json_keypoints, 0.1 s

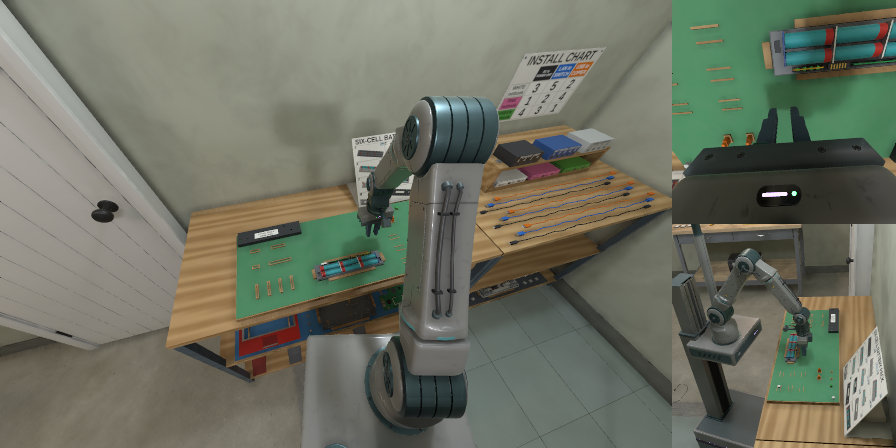R 519 8 83, 0 0 -100, -26 97 0, 18. Base. Camera 2 149 720, 66 -1 -75, -2 -100 0
{"arm": {"points": [519.3, 7.5, 203.1, 524.0, -11.0, 83.1, 514.2, 26.0, 83.1]}, "base": [0.0, 0.0, 0.000]}

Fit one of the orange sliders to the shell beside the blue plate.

{"arm": {"points": [561.5, -33.2, 203.0, 566.2, -51.7, 83.0, 556.5, -14.7, 83.0]}}
